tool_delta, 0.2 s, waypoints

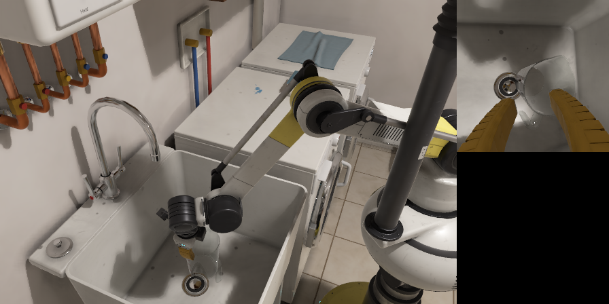R -108 947 739, 3 93 36, 30 -35 89, 50. Camera 1142, 0 62 78, 100 0 0

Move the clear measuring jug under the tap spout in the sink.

R499495512500500500499
